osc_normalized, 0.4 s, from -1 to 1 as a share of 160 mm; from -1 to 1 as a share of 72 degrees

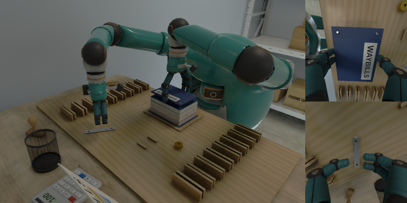R 596 -128 59, 0 0 -100, 49 87 0, 29, tips 0 -23 129, 12 22 131, -12 22 131. L 328 -20 111, -1 3 -100, 100 -1 -1, 99, tips 0 59 146, 12 -58 147, -12 -57 147. Base. Camera 962 488 512, -62 -62 -48, -71 70 2

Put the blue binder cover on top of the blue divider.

[0.000, 0.000, 0.000, 0.000, 0.000, 0.000, 0.55, 0.000, 0.000, 0.000, 0.000, 0.000, 0.000, 0.000, 0.000, 0.000, 0.002, 0.000, -0.073, 0.000, 0.000, 0.000, -0.61, 0.000, 0.137, -0.003, 0.000, -0.117, -0.008, 0.000, -0.108, -0.005, 0.000, 0.000, 0.000]
